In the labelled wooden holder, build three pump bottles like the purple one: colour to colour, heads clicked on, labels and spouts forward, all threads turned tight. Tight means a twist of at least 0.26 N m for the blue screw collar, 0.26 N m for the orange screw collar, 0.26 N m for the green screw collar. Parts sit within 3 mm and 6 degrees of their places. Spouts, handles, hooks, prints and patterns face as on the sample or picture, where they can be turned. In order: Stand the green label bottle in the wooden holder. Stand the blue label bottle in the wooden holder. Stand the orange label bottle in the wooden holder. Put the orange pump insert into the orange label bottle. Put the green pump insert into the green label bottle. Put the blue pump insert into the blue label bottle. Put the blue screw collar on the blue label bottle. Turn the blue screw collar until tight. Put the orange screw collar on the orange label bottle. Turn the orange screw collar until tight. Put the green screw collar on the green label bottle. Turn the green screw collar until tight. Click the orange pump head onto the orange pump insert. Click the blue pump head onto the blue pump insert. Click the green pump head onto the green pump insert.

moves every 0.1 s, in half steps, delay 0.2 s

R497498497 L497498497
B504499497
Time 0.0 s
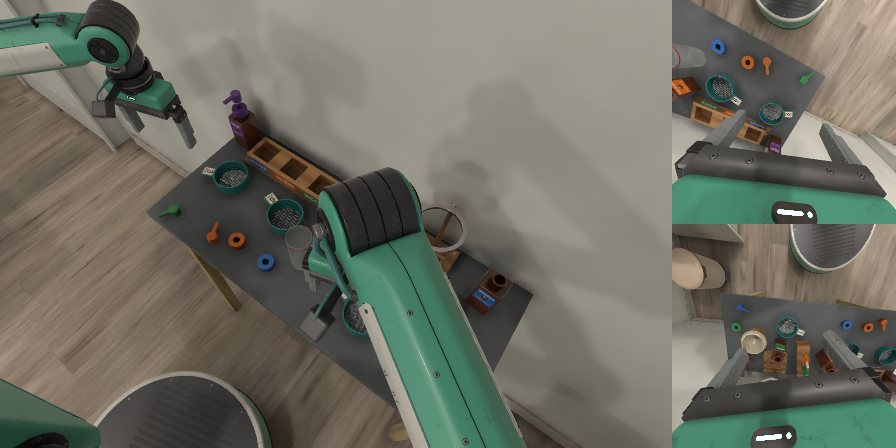C560 R504626289499600500407499536110e533592203 L413641379500600500407500536110e321597368

B515497490
L500500503 B528494481
B539491473
R504502507 B545489470
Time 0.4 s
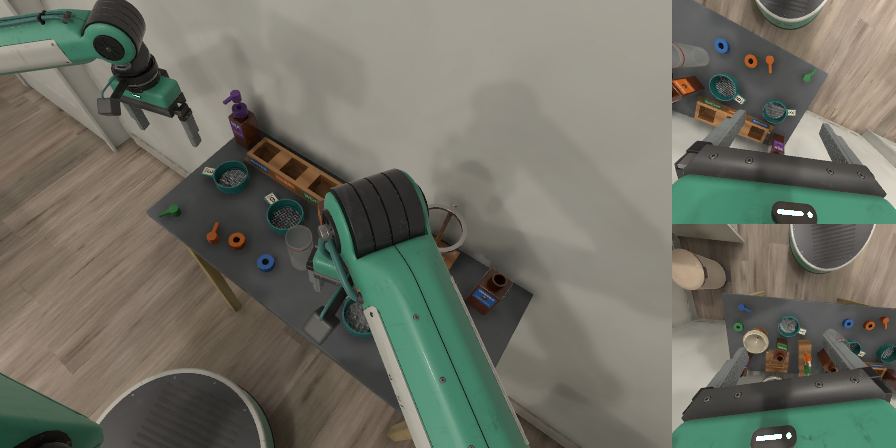C560 R509625289500600500408500538110e536592204 L420640382500600500408500539110e329597375

B545489469
B540490472
B531493478
B517496488
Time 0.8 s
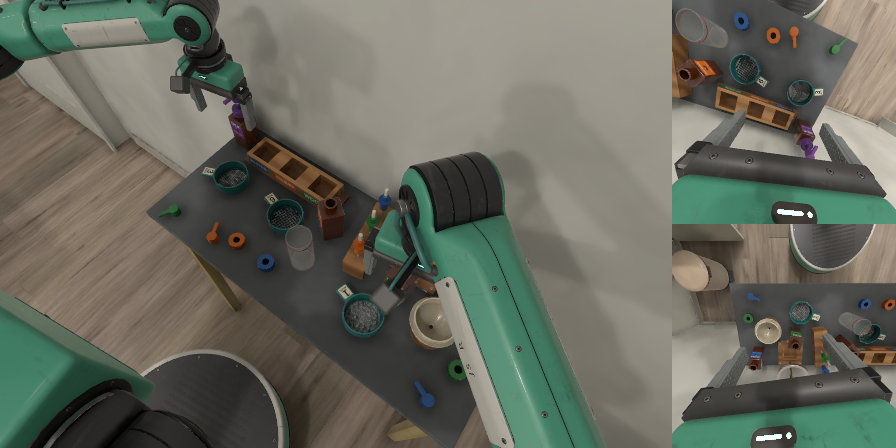C560 R528626294499600500412499547110e544592205 L449642396500600500412500547110e354597394

hold
hold
hold
hold
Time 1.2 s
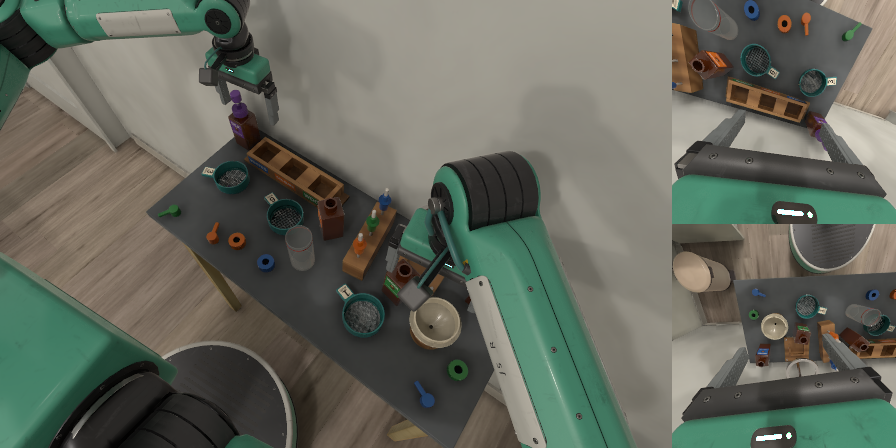C560 R529625293499600500413499549110e546592205 L451641396500600500413500549110e359597398

L503504503
hold
hold
hold
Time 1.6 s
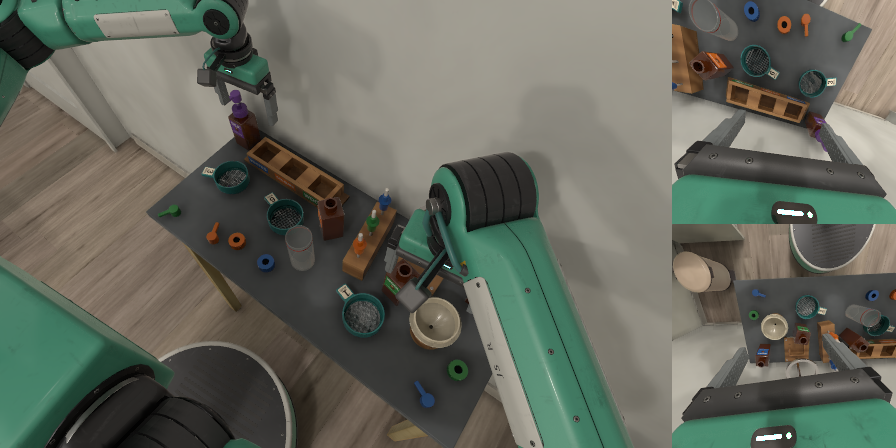C560 R530626294499600500413499549110e546592205 L452641396500600500413500549110e360597398

R496490507501502499460 L490484487500506500460
R499488521503504497460 L480474472500514500500
R498508540506506497462e507488530 L461486445500532500500
R495538557511510494500e509492537 L443508419500550500500
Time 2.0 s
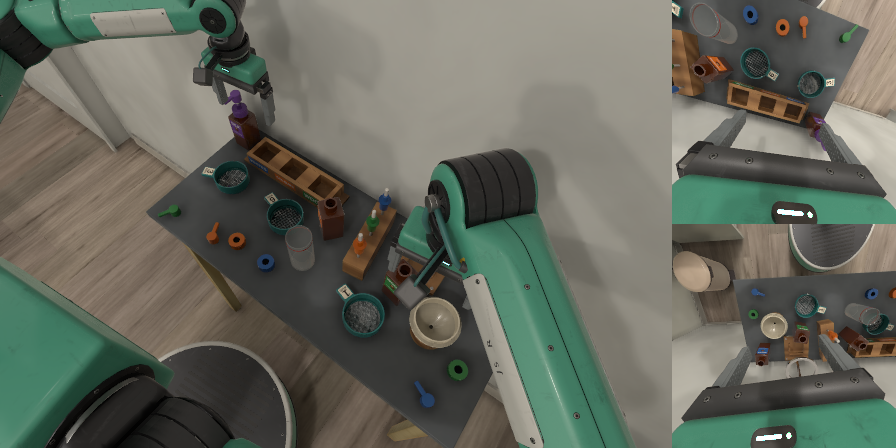C560 R530624296500600501413500550078e546590207 L450638393500600500415500553086e358596398

R498564571515518490500e513504544 L434528405499564499500
R498578576520522486500e513504547 L431538399499572499500
R501592571522524483500e512508545 L434546402499568501500
R501598559522526483500e513518541 L440548410499558501500
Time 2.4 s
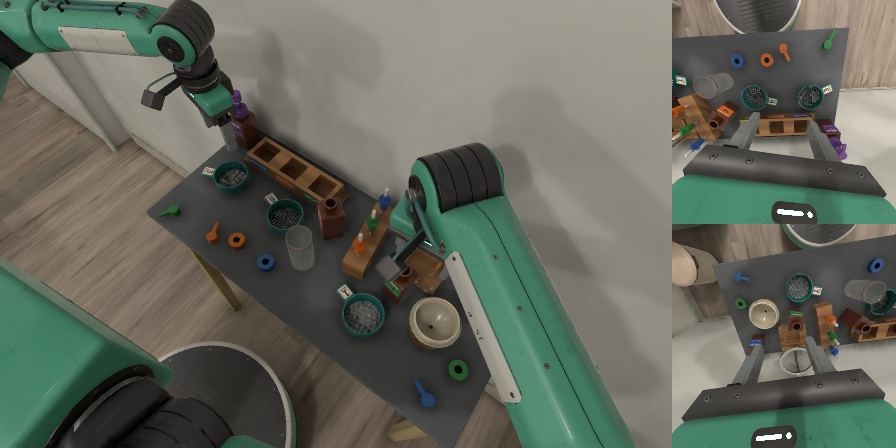C560 R530637311508599510420500560061e548590216 L437643374501600500447500585070e348600399

R500600542520524483500 L458544437499538501500
R502596530518520484500 L476536465499520501500
R500582517515516487500e510534527 L487520485
R499566507508510491500 L494506494
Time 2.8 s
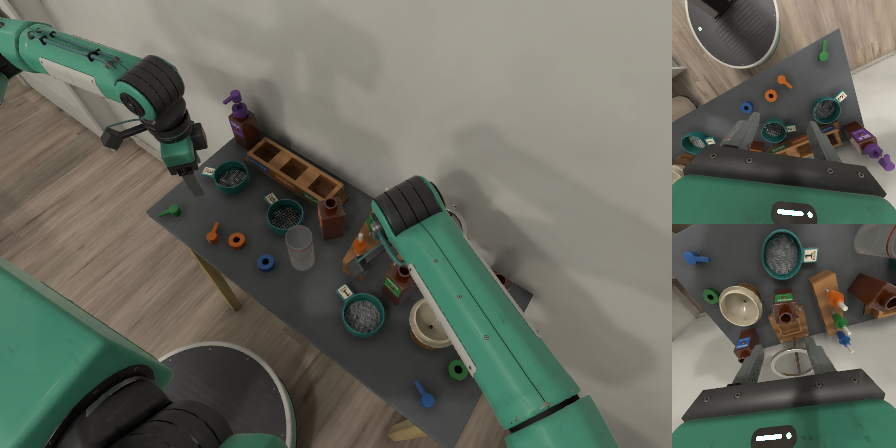C560 R531659321523595521432500573061e551593224 L428653360500600500475500597070e345605400

R499546501504506496500
R499530499503502497500
R499516499
R499504499
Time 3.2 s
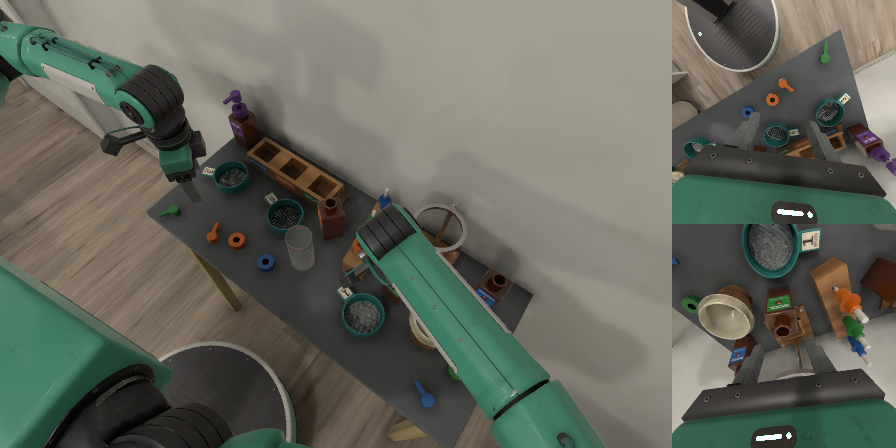C560 R532670322529593523436500577061e552598227 L428654360500600500476500597070e345605400

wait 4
R496496499 L496498499
hold
R496496499
hold
hold
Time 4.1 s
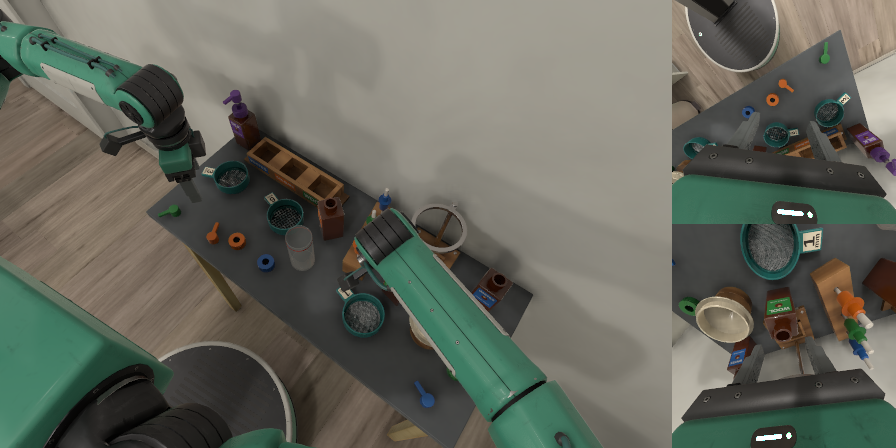C560 R531671322529593524436500577061e552599227 L427654360500600500476500597070e345605400

R500518500
R503542503
R503556503e506530514
R499560501
R497546497
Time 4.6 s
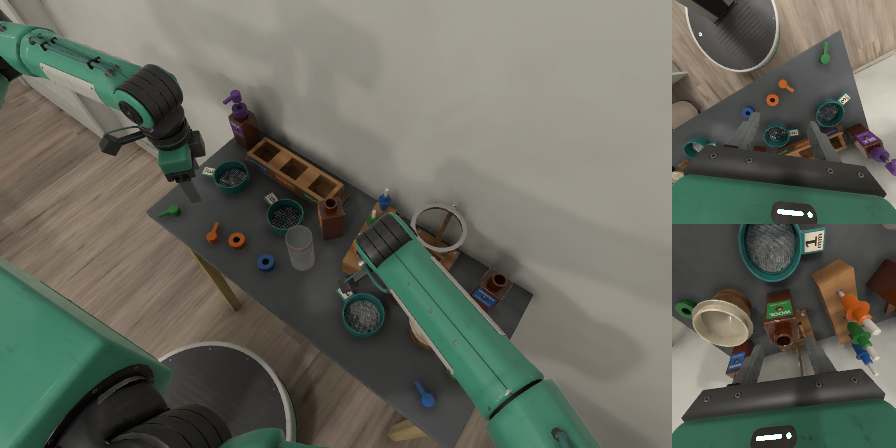C560 R532677323529593524436500577061e553602229 L427654360500600500476500597070e345605400

R496528499
R496512499
R497502500
R499498499
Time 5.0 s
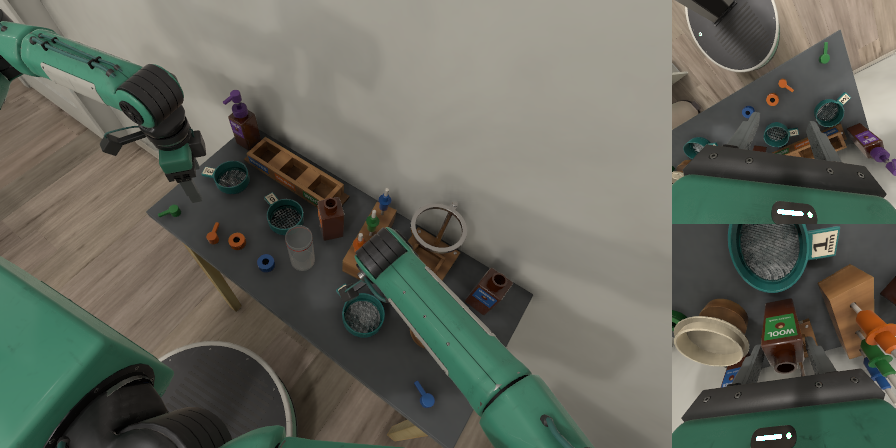C560 R532686323529593524436500577061e554605231 L427654360500600500476500597070e345605400

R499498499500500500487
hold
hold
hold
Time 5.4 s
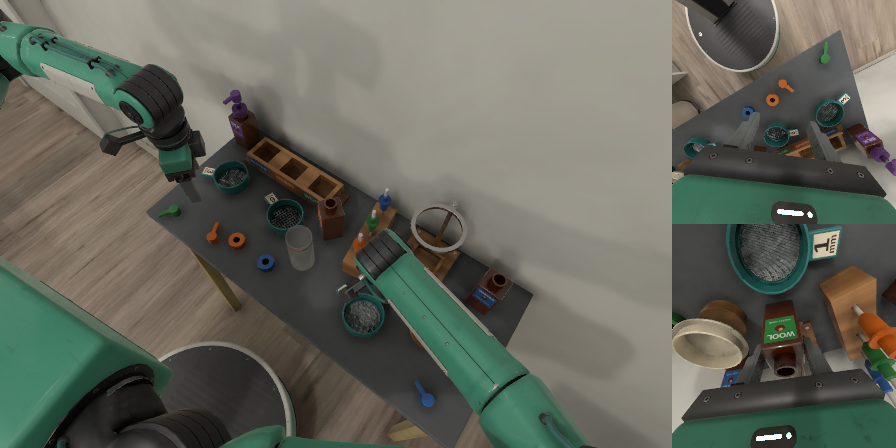C560 R532687323529593524436500577052e554605230 L427654360500600500476500597070e345605400

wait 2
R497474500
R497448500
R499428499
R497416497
